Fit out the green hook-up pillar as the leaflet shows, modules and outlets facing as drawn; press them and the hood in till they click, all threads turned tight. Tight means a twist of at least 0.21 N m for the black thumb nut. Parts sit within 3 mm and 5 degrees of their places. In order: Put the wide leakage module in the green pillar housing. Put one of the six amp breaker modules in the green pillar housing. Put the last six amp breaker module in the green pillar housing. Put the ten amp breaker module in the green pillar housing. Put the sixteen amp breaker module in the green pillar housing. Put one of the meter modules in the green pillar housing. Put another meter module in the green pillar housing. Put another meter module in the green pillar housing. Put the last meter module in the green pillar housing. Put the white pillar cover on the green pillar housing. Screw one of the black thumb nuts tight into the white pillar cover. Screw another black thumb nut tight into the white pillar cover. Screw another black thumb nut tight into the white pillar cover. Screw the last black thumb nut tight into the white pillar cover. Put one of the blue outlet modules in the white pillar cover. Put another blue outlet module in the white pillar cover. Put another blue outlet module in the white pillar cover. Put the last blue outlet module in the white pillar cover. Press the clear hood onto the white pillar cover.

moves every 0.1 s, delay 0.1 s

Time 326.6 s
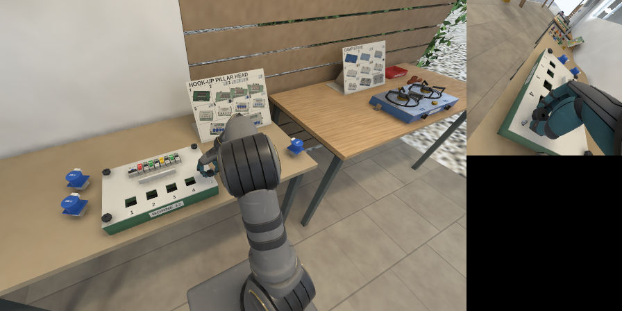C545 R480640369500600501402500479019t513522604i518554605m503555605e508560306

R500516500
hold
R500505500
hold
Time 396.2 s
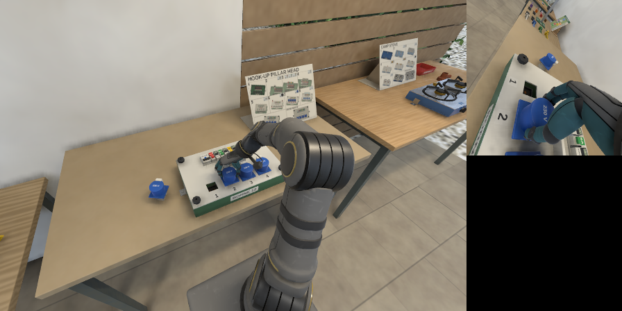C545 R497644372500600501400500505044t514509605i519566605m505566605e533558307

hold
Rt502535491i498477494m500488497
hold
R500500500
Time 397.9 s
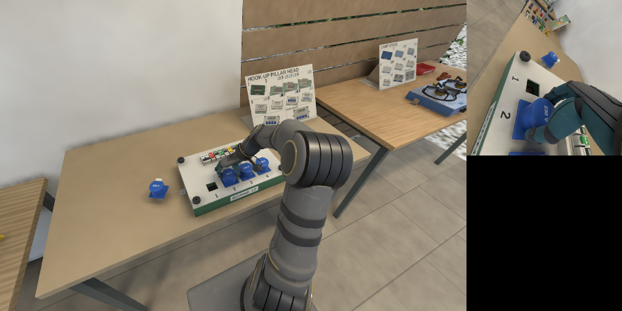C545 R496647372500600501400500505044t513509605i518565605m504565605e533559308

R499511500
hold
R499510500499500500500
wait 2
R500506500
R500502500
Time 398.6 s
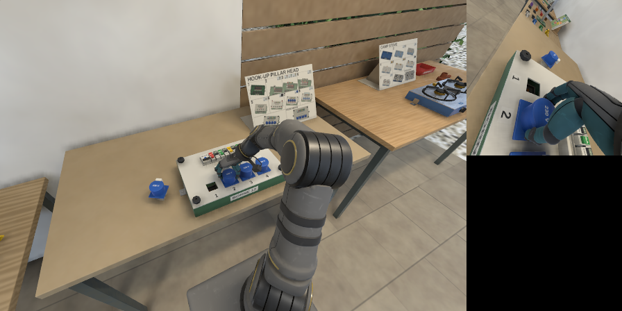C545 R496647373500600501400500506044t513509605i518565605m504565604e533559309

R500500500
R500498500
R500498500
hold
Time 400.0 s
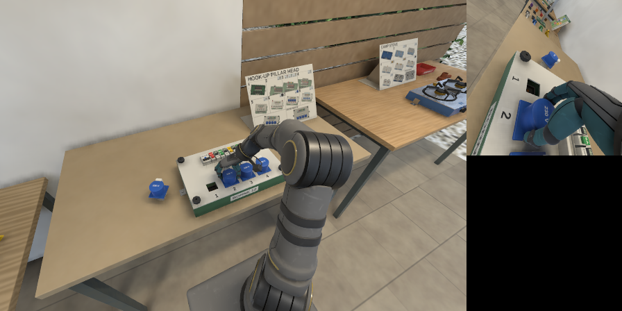C545 R496647372500600501400500506052t512505604i518569605m504569605e533559308

R500479501t500497500m500507500
R500471501
R500475500t500501500
hold
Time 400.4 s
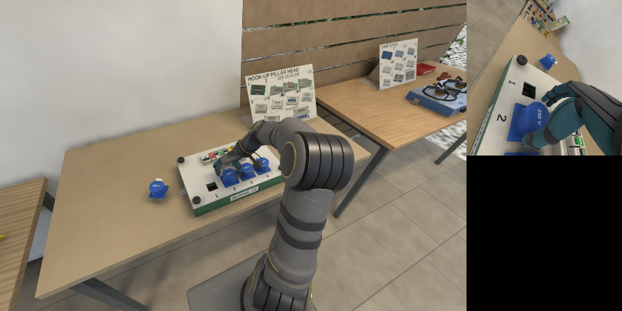C545 R496642372500600501400500506063t512501605i518577605m504577605e532557305

R500494500
hold
hold
hold
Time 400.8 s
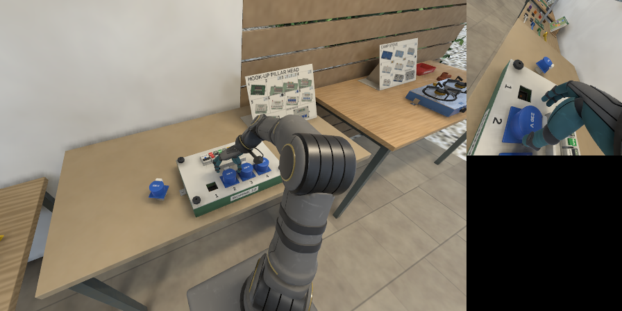C545 R496638372500600501400500506063t512501604i518577605m504577605e532556304

R495492500500502500500t500497500i500503500m500503500
R487486499500503500500
R470486497500507500500
R453491495500511500500
R440496493500514500500
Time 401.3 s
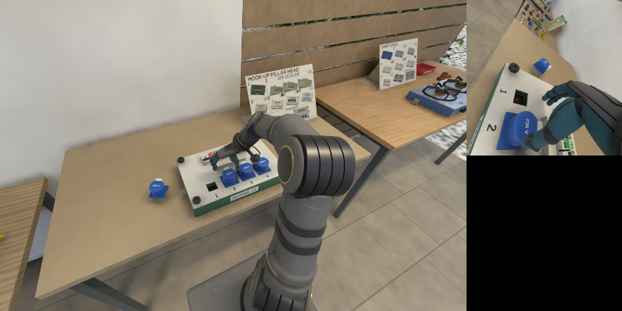C545 R493635372500600501400500509068t512499604i518580605m504579605e530555302

R435499492500515500500
R433500491500515500500
R433500492500515501500
R432499492500516501500
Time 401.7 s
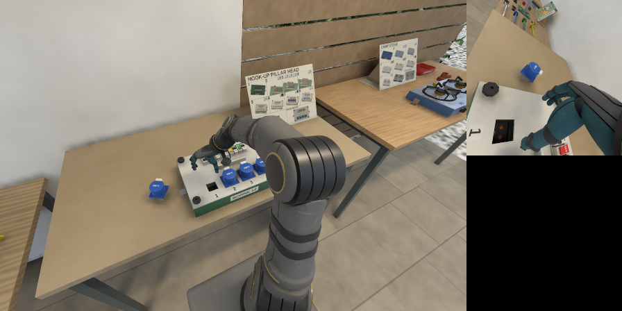C545 R474634369501600500403501524069t512498604i518580605m504580605e525554299

R432499492500516501500
R432500492500515501500
R432502492500515501500
R433507492500515501500
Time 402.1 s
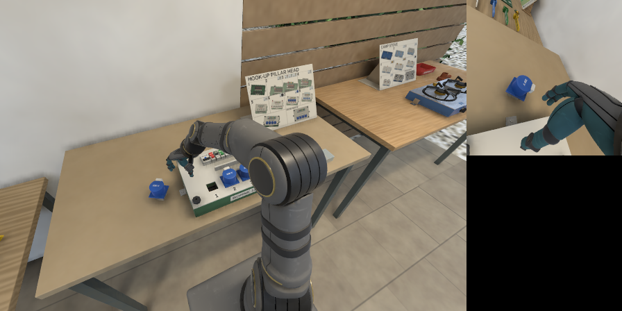C545 R452634366501600500409501540069t512498604i518580605m504580605e519555301

R437513492500515501500
R453520494501512501500
R471524497501509500500
R487520499
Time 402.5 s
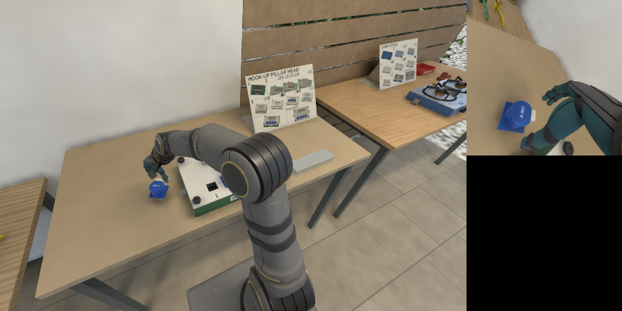C545 R432637363500600499416501554069t512498604i518580605m504580605e509558304

hold
hold
hold
hold
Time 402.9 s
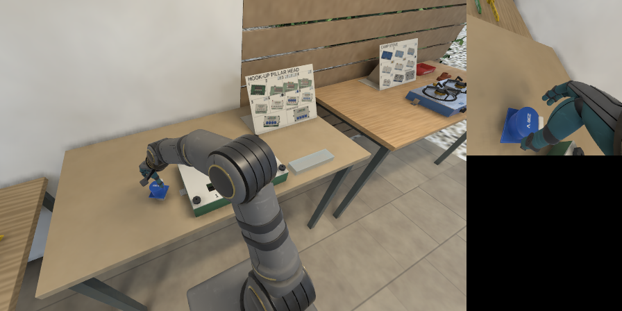C545 R429642363500600500418500558069t512498604i518580605m504580605e505560304

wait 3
R501500501
hold
hold
R501504501t500505500i500495500m500495500
R501509501500500501500
R501519500i500495500m500495500
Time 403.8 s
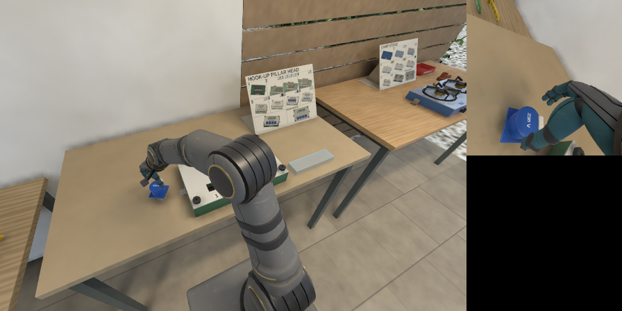C545 R429643363500600500418500558067t512499604i518579605m504579605e505560305

R501527500t500505500i500495500m500495500
R501528500t500505500i500495500m500495500
R501524500t500505500i500495500m500495500
R501515500t500504500i500495500m500495500
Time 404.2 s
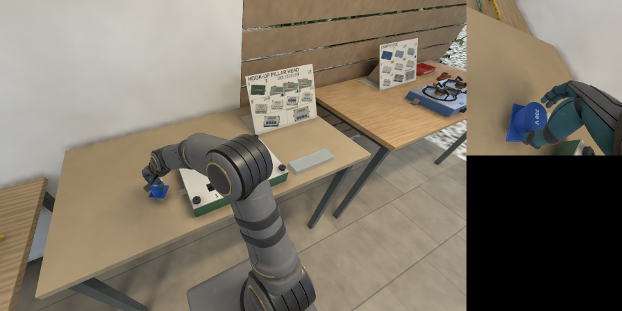C545 R429650363500600500418500558054t512505605i518572605m504572605e503562307

Rt500499500i500495500m500495500
Ri500495500m500495500
Ri499500500m500495500
Ri500501500m500498500
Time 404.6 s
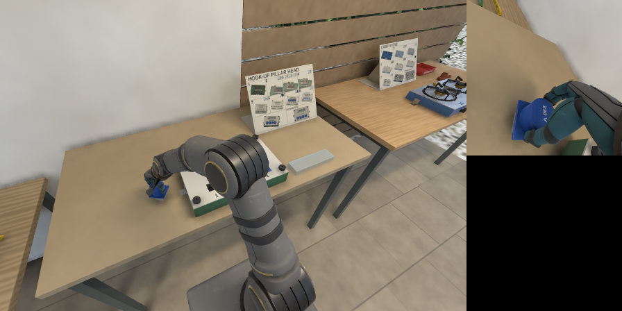C545 R429653363499600500418500558049t512506604i518567605m504567605e502563309

Rt501514499i500493499m500498499
Rt502528496i500483497m500494498
Rt503536492i499478495m500490497
Ri499478495m500489497
Rt503535491i499476494m500487497
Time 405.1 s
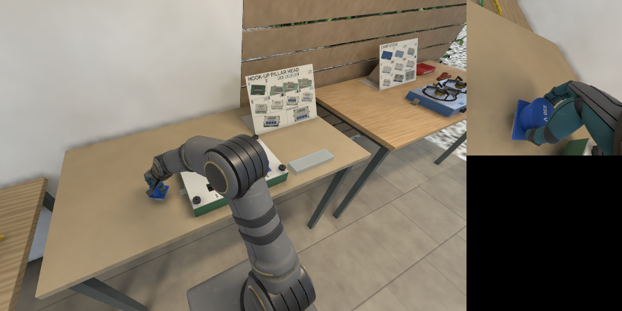C545 R429654363499600500418500558044t513509604i518566605m504566605e502563309

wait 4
R501486501
R501472501
R500453501
R502441500500499500500
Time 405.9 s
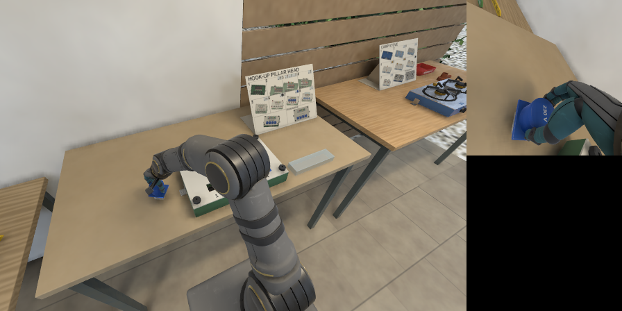C545 R429651363499600500418500558044t513509605i518566605m503565605e503562307

R510436501500495500500
R523438501500490500500
R539450501500485500500
R553463501500483500500
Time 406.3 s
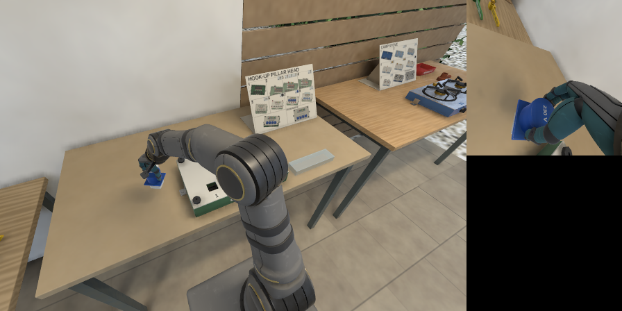C545 R432632363499600500416499555044t513509605i518566605m503565605e509557302

R563477501500482500500
R569487502499482500500
R571495502499481500500
R571502502499481500500
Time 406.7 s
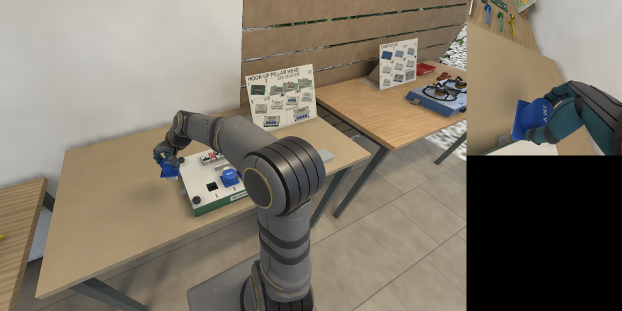C545 R450623364500600500408500538044t513509605i518566605m503565605e518553295

R570509502500482500500
R566517502500482500500
R552523501500485500500
R536526501499488500500
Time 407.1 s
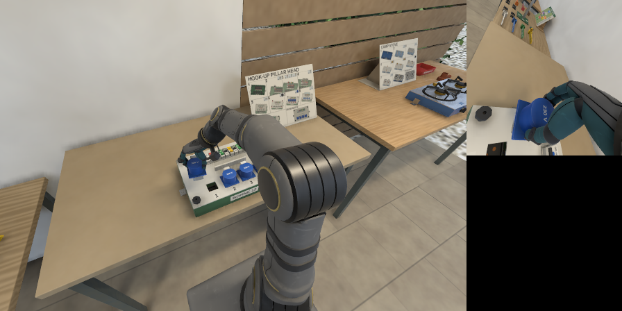C545 R471624365500600501402500519044t513509605i518565605m503565605e523552293

R520520501499492500500
R509512500
hold
hold
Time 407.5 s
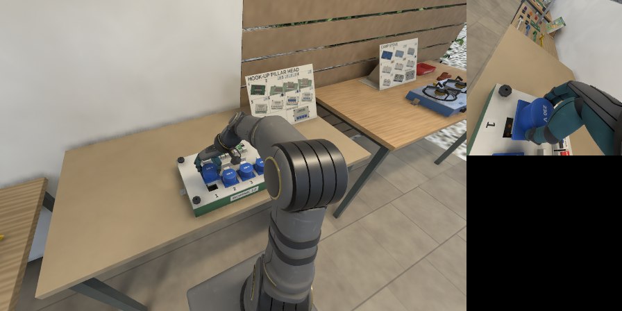C545 R480631365499600500400499508044t513509605i518565605m503565605e525553296

hold
hold
R500507501500500499500
R500513501
R499517501
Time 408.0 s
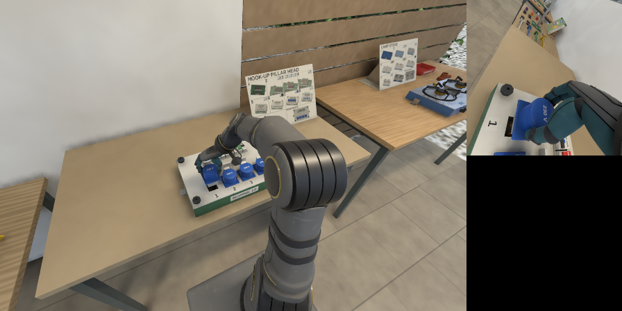C545 R481633365500600500400500508044t513509605i518565605m503565605e525554297

R500514501
R500509500
R500505500t502535490
hold
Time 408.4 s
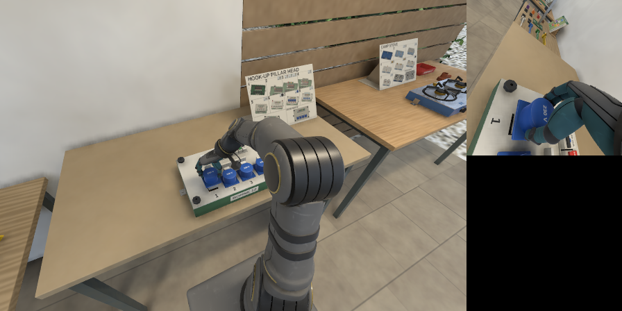C545 R480637365500600500400500507044t513509605i518565605m503565605e525554299

hold
hold
hold
R500501501
R500504500500501500500
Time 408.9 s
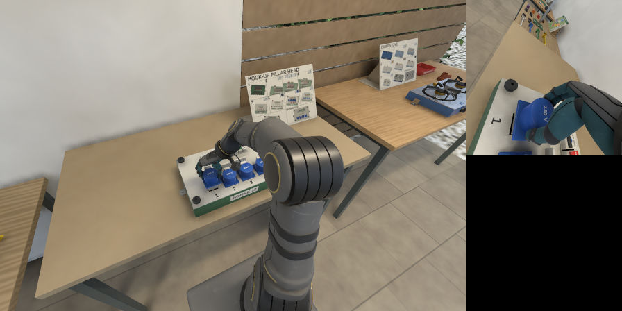C545 R480637365500600500400500507044t512509604i518566605m503565605e525554299

R500506500
R500507500
R500507501
R501507501
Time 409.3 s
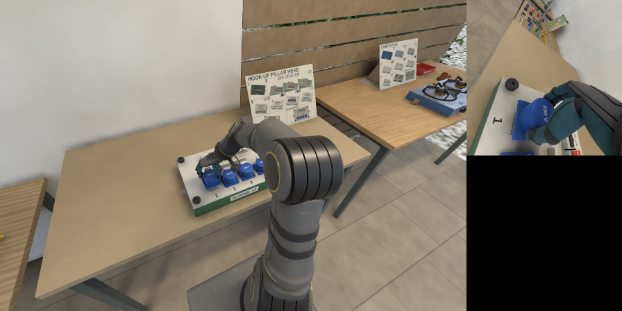C545 R480639365500600500400500508044t512509604i518566605m503565605e525554300

R501507500
R501507500
R500507500
R500507500
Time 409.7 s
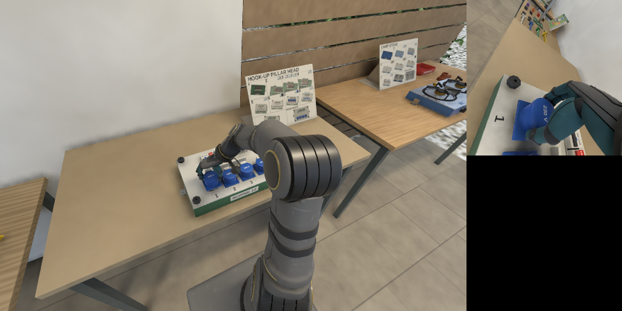C545 R480641365500600500400500508044t512509604i518566605m503565605e525555301

R500507500
R500507500
R500507501
R500507501
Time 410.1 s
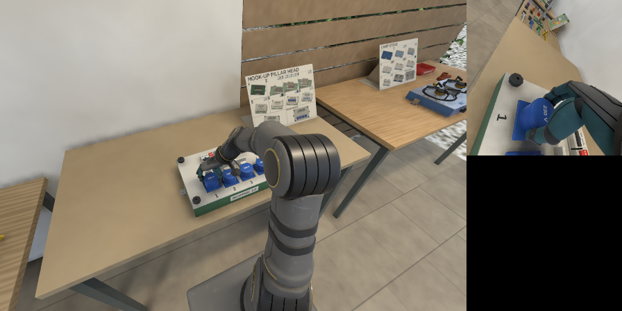C545 R480644365500600500400500508044t512509604i518566605m503565605e525555302

R500505501
hold
hold
hold
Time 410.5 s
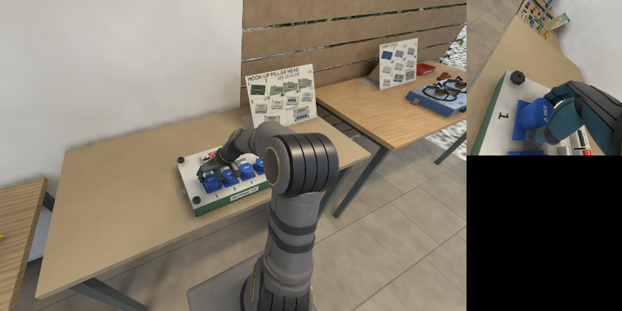C545 R480646365500600500400500508044t512509604i518566605m503565605e525556303

R500502500
R500505500
R500508500
R500509500
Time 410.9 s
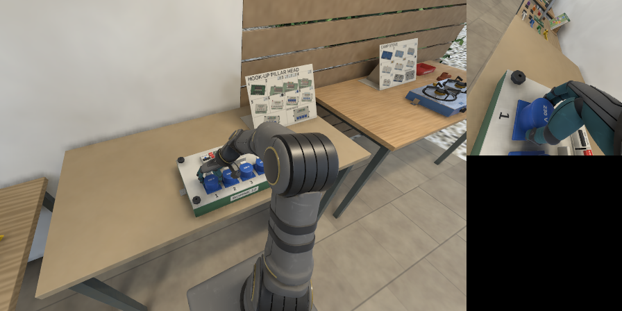C545 R480646365500600500400500508044t512509604i518565605m503565605e525556304

R500510500
R501511500
hold
hold
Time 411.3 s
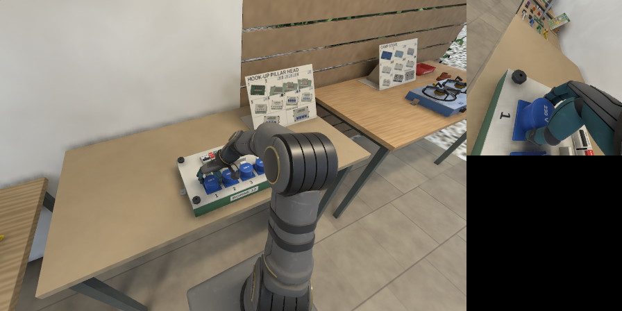C545 R480647365500600500400500509044t512509604i518565605m503564605e525556305

hold
R500506501
R500502500
R500500500
R501498500
R501498501
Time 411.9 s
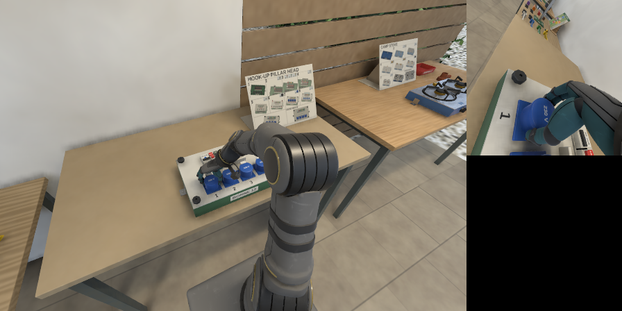C545 R480647365500600500400500509044t512508604i518565605m503564605e525556304

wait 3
R500500500t502519498i499488498m500494499
R500501500t499500500i500499500m500499500
R500501500500500500500t500499500i500501500m500501500
Rt500499500i500502500m500502500
Rt500499500i500502500m500502500
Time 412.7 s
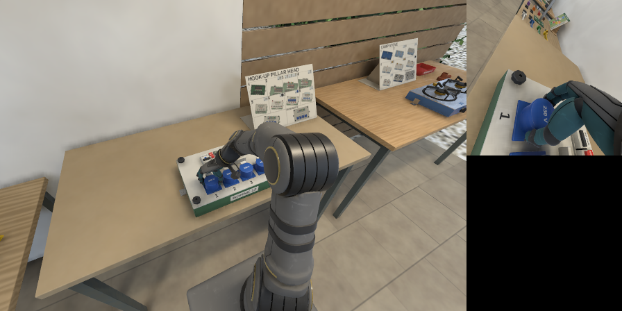C545 R480647365500600500400500508047t511506604i518566605m503566605e526556304

R501499501t500498500i500503500m500503500
R500495501t501494500i500508500m500508500
R500489500i500509500m500509500
R500479500t501497500
R500471500i500503500
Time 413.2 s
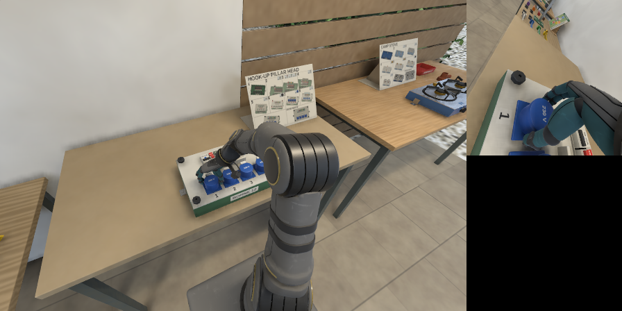C545 R480646365500600500400500508060t512502604i518574605m503573605e525556303

R500475501
R500484500t500501500m500501500
hold
hold
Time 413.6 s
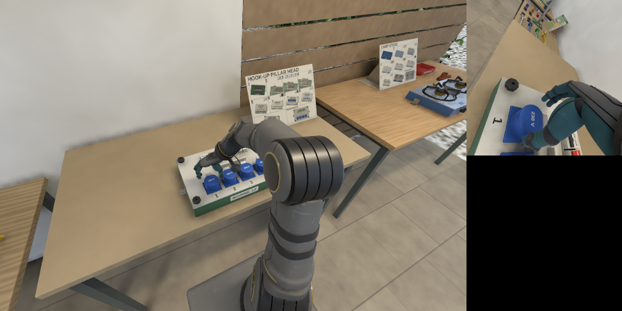C545 R480638365500600500400500508063t513501604i518577605m503576605e525554299

hold
hold
R507493503500501500500t500495500i500505500m500505500
R515487507500503500500t500492500i500508500m500508500
R533486514500508500500
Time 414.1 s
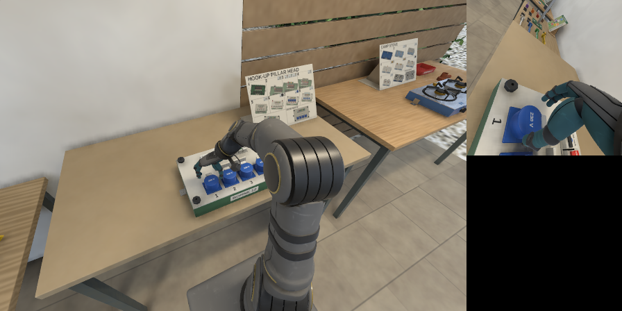C545 R481637365500600500400500509065t512501604i518578605m503578605e525554299

R550491521500513500500
R562496525500516500500
R568499527500518500500
R569500528500518500500
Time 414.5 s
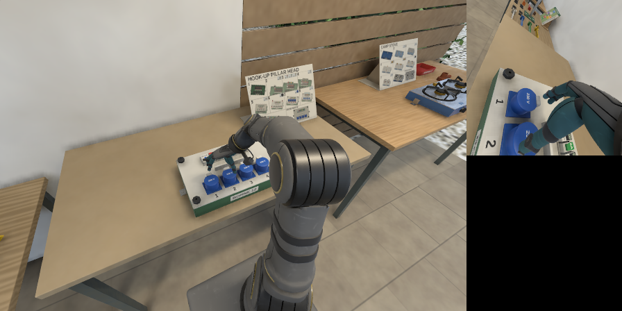C545 R493634370500600500402500520079t512493604i518585605m503585605e527554298

R570501528500518500500
R570500528500518500500
R570500528500518500500
R570500528500518500500
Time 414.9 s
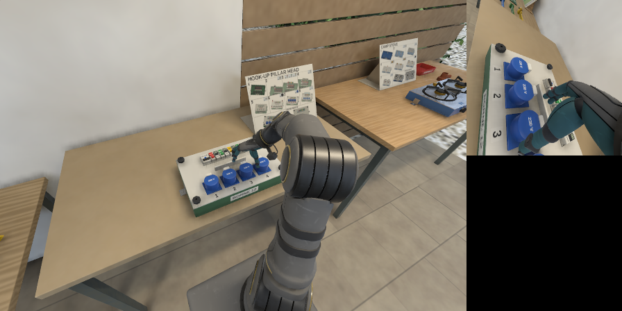C545 R515634379499600500408499539079t512493604i518585605m503585605e532555301

R570500528500518499500
R570500528500518499500
R570500528500518499500
R570501528501518500500
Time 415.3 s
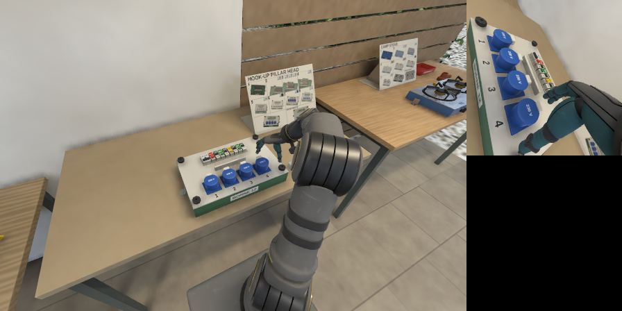C545 R537634388499600500417500556079t512493604i518585605m503585605e538559307

R570502527501518500500
R569505527501518500500
R568508527500518499500
R568513527500518499500
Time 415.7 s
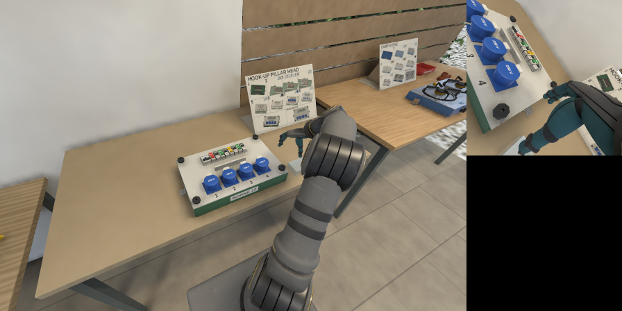C545 R559634397499600500430499571079t512493604i518585605m503585605e545566314

R565519527500518499500
R560531524501518499500
R550541521501517500500
R534545514501514500500
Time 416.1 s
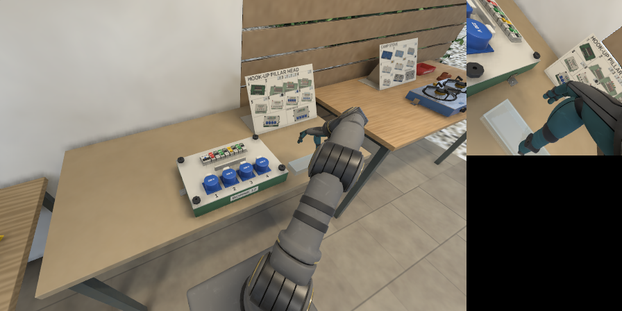C545 R580640406499600499445500584079t512493604i518585605m503585605e554579322

R519541508501510499500
R507528504501506499500
R502515502
hold
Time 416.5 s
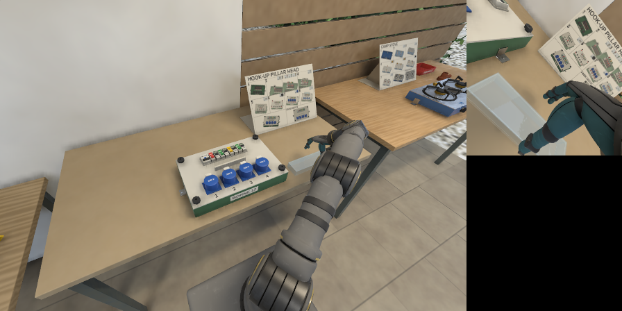C545 R589653409500600500457500590079t512493604i518585605m503585605e558588326

hold
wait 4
R499500500
hold
R498499500
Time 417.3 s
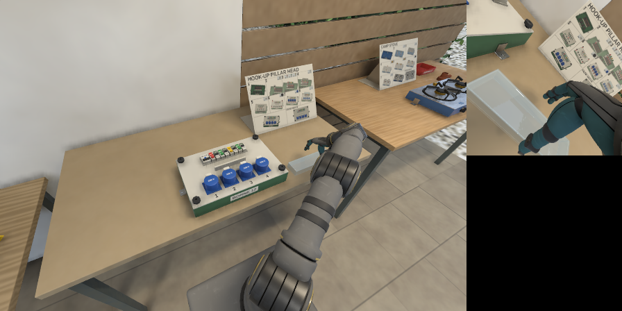C545 R589654409500600500457500590079t512493604i518585605m503585605e558588326

R499499500
hold
hold
R500511500t500504500i500497500m500497500
R500521500499499500500t500506500i500495500m500495500
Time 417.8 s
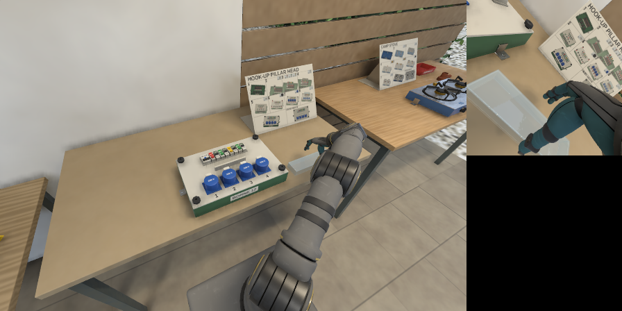C545 R589654409500600500457500590079t512493604i518585605m503585605e558588326

R500526500m500495500
R500523500t500505500i500496500m500495500
R500515500t500506500i500496500m500495500
R499508499t500506500i500495500m500495500
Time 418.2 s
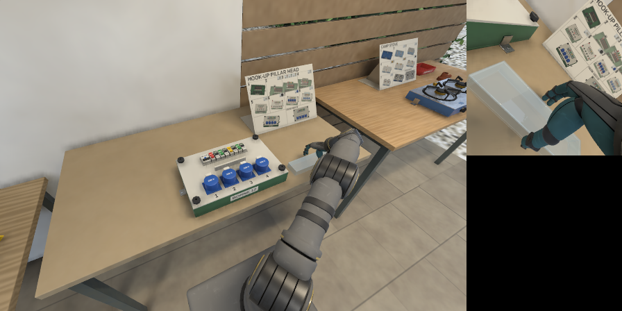C545 R589662409500600500456500590066t513500604i518579605m503579605e559591327

Rt500506500i500496500m500495500
Rt500502500i500496500m500495500
Rt500499500i500496500m500495500
Rt500499500i500495500m501500500
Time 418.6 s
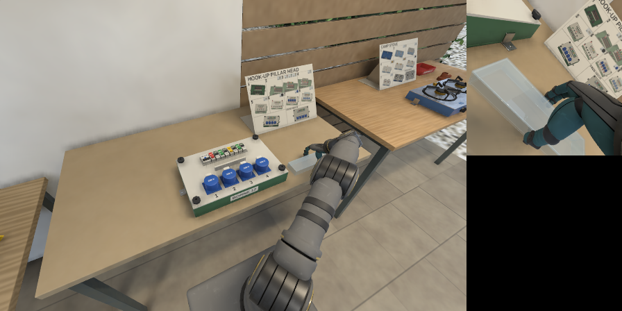C545 R589663409500600500456500590057t512504604i518574605m503573605e560592327

Rm500501500
R500500500t500503500i499500500m500499500
Rt501515500i500493500m500495500
Rt502528497i499485499m500490499
Rt502535494i500478497m500488498
hold
Rt502534493i499477496m500487497
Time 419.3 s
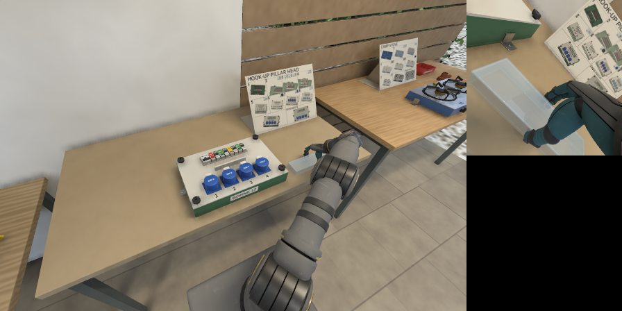C545 R589663409500600500456500590053t513506605i518571606m503572605e560592327

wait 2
R500487501
R500472501
R500454501
R497442500
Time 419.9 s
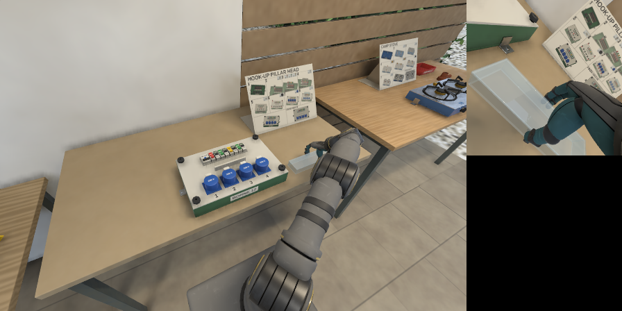C545 R589658409500600500456500590053t512506605i517571605m503572605e559591326

R489437500
R477439500
R461451499
R447464499
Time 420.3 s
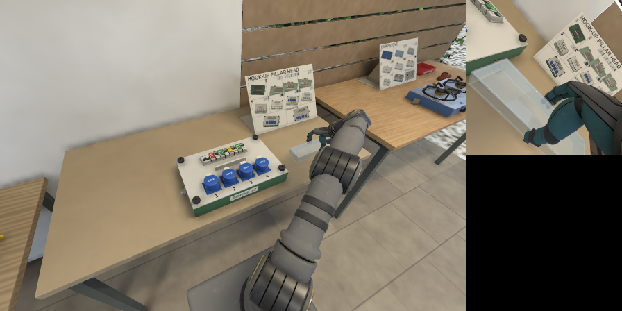C545 R585640409500600500456500590053t512506605i517571605m503571605e556583324

R437476499
R432485499
R430491499
R429495499
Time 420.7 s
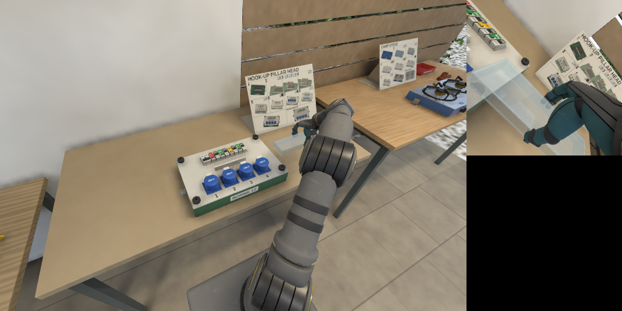C545 R564632409500600500457500590053t512506605i517571605m503571605e543568318

R429497499
R430499499
R430499499
R430499499
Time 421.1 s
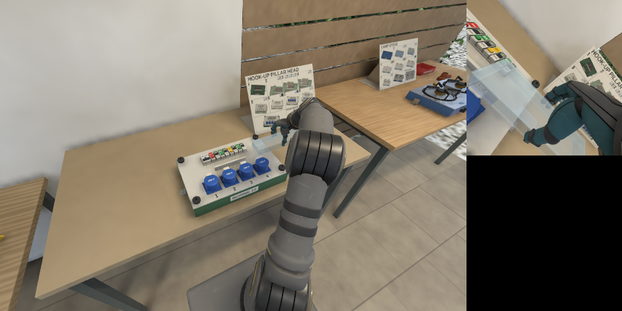C545 R544631408500600500456500590053t512506605i517571605m503571605e537564315

R429499499
R429499499
R429500499
R430499499
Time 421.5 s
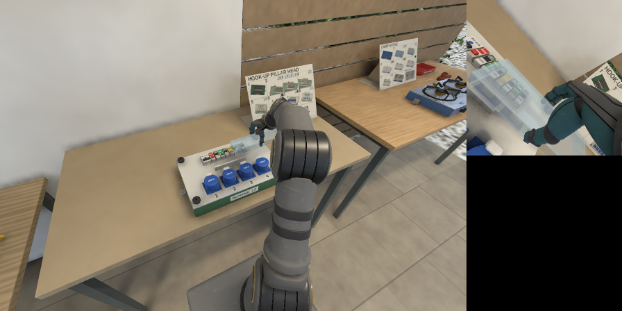C545 R522631408500600500456500590053t512506605i517571605m503571605e529561312

R430500500
R432500500t501534492i500478496m501488498
R441502500
R454504499
